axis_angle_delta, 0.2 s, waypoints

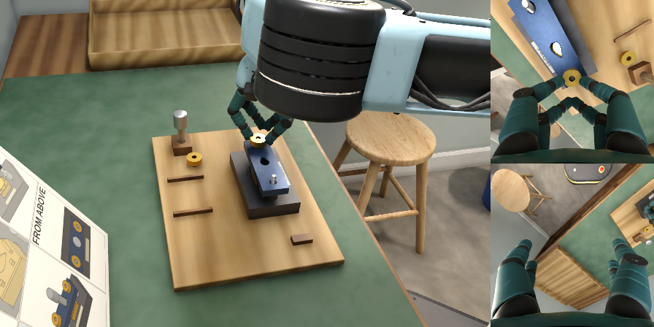R 500 -148 1115, 0 0 -100, 0 100 0, 112, tips 19 -66 131, 19 66 131, -19 66 131, -19 -66 131. L 444 150 886, -1 0 -100, 98 19 -1, 18, tips 19 17 130, 19 -18 131, -19 -5 130, -19 5 130. Camera 178 743 1334, 34 -70 -63, -88 -47 4

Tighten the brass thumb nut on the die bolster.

right position: 0.0 0.1 0.0; rotation: -0.98 -0.21 -0.04 0.1
left position: -0.1 0.2 0.0; rotation: 0.45 0.25 -0.85 0.2; gripper: 3.7; thumb: 0.0 1.1 0.0; index: 0.0 -1.0 0.0; middle: 0.0 -1.6 0.1; ring: 0.0 1.6 0.1
